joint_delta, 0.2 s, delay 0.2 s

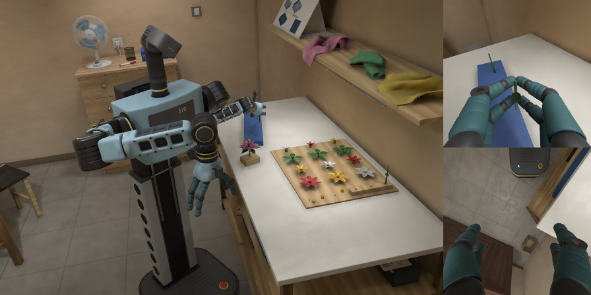R joints 111 33 -95 86 -73 98 143, 503 -140 327, 0 0 -100, 0 100 0, 112, tips 19 -66 131, 19 66 131, -19 66 131, -19 -66 131. L joints -45 -9 84 117 0 -56 143, -137 690 135, -37 78 -50, 90 43 0, 0, tips 19 4 131, 19 -9 131, -19 -11 131, -19 8 130. Torso joints 727. Base. Camera 1199 -626 956, -69 53 -48, 64 76 -8

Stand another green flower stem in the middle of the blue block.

L500522533447494485520500t500498499i500503499m500504499r500496499 B500500500
